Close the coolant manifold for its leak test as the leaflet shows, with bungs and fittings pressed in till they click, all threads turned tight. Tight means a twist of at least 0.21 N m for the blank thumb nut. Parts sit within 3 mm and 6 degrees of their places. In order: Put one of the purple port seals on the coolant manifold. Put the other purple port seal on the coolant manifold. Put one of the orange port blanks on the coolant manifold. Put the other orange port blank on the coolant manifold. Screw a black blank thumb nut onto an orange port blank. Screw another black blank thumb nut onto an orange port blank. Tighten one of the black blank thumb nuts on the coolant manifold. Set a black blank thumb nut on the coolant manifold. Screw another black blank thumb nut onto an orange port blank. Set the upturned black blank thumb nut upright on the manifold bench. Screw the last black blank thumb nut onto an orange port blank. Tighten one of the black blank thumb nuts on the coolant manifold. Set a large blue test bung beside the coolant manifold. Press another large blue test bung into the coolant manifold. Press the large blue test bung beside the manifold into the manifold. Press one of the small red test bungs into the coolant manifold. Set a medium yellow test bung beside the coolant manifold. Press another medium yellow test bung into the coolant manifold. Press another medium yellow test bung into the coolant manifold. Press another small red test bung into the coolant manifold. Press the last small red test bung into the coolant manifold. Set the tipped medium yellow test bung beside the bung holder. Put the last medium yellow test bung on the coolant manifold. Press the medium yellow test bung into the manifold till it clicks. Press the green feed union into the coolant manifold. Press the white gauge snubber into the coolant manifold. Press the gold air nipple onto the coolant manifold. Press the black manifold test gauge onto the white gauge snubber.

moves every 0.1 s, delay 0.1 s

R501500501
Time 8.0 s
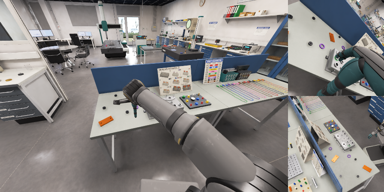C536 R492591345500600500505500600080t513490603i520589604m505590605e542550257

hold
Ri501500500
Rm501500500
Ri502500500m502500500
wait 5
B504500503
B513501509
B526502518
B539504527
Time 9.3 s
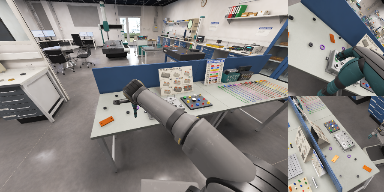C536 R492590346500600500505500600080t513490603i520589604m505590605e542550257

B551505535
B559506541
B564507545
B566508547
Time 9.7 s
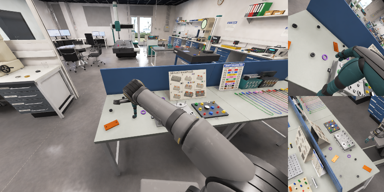C536 R492591346500600500505500600080t513490603i520589604m505590605e542550254

B566507547
B562507544
R501499500 B555506538
B545505531
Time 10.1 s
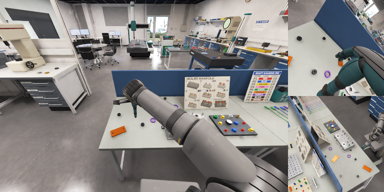C536 R492591345500600500505500600080t513490603i520589604m505590605e542550254

B533503523
B520501514
hold
hold
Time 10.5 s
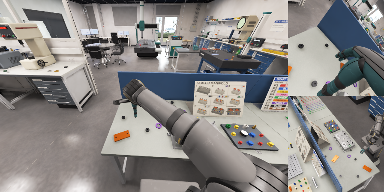C536 R492591345500600500505500600080t513490603i520589604m505590605e542550257

hold
hold
hold
R506507504500497500500t500504501i500493501m500496500
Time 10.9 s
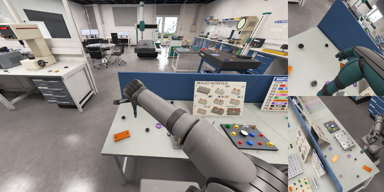C536 R492590345500600500505500600080t513490603i520589604m505590605e542550257

R512515507500494500500m500495500
R523530514500489500500t500505501i500494501m500495500
R532543519500484500500t500505500m500495500
R540555524500480500500t500505501i500498500m500498500
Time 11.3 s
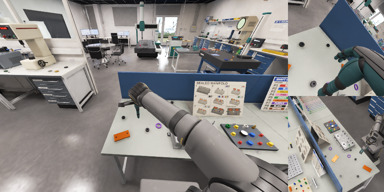C536 R496596348500600500497500600075t513495604i520582606m505584605e543550257

R545561527500478500500t500517502i500492501m500493501
R547565528500476501500t500504501i500499500m500498500
R548566529500476501500t500513500i500496501m500493500
R549566530501476500500t500493498i500504499m500501499
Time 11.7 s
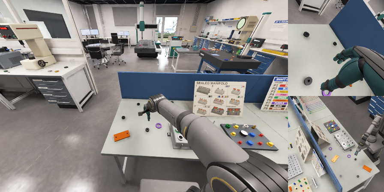C536 R509616356500600499473501596061t513505606i520577606m505579606e543550259

R549565530501476500500m500502500
R547563529502477500500
R542558526502479500500
R531548520502484500500t500498500
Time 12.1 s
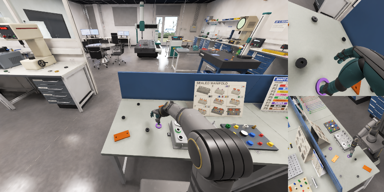C536 R524637365500600499449501586068t513499604i520580605m505580605e539552273

R519537512501490500500
R508523505
hold
hold
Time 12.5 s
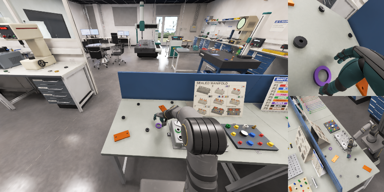C536 R530648369500600499440501580070t513498604i520581605m505580606e540557286

hold
hold
R501507499t500503500i500497500m500498500
R501513498t500505500i500495500m500495500
R501518498t500505500i500495500
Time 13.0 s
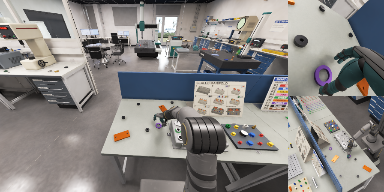C536 R531650369500600500439501580067t513500604i520579605m505579606e540558287

R501517498t500505500i500495500m500495500
R501513499t500505500i500495500m500495500
Rt500505500i500495500m500495500
R500503500t500505500i500495500m500495500
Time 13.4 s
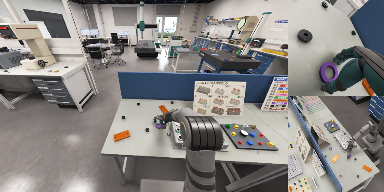C536 R531655368500600500439500580054t513506604i520572605m505573605e541559289

Rt500505500i500495500m500495500
Rt500504500i500495500m500495500
Rt500504500i500495500m500495500
Rt500504500i500495500m500495500
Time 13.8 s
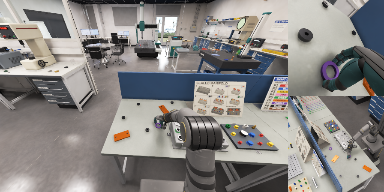C536 R531655369500600500439500580045t513511604i520567605m505570605e541559289

Rt500499500i501500500m500495500
Rm500495500
Rm500495500
R501497500t500508500i499496500m500498500
R503489500t501516498i499493499m500496499
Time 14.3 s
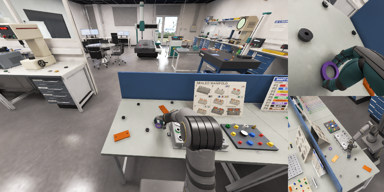C536 R531655369500600500439500580043t513510604i521566605m505565605e541559289

R511477502t501520497i499491499m500494498
R524465506t501512498i499494499m500496498
R538455509t500505499i499497499m500498499
R548448512t500503500i499498500m500499500
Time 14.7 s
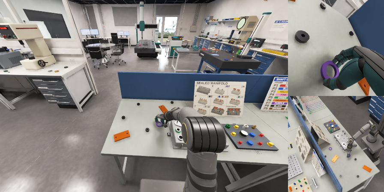C536 R533650369500600500439500580039t513513605i520565605m505565605e541558287

R555445512t500502500i500498500m500499500
R559443511500500500500
R562449503i500498500m500499500
R563459490t500502500
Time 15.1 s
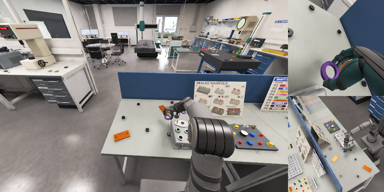C536 R549633373500600500439500579041t513512605i520565605m505565605e545557285

R557480476i500499500
R545506467
R529525468t501503500
R516531478t501504500i500498500
